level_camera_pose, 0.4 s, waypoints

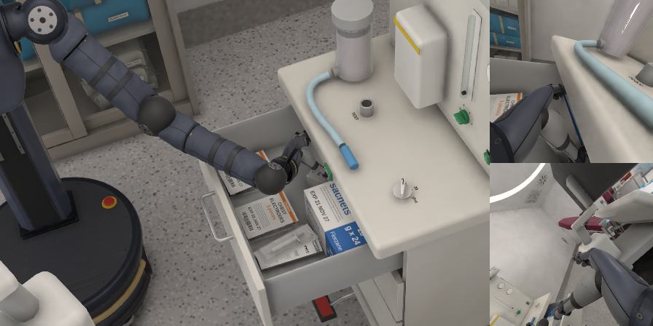R -660 1135 1028, 99 8 11, 11 -9 -99, 96, tips 15 -12 123, 21 106 124, 4 106 125, -13 107 122, -28 104 102. L 5 1500 1305, 75 61 24, 31 -1 -95, 96, tips 15 24 117, 21 -117 118, 3 -117 119, -13 -117 115, -27 -112 97. Camera 2200, -9 75 65, 99 12 0
R335784507599508511511491401096t500500500i500500500m500500500r500500500l500500500 L501875576575561524531499405096t500500500i500500500m500500500r500500500l500500500

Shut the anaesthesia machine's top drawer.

L486865571578559522526501404096l499498498
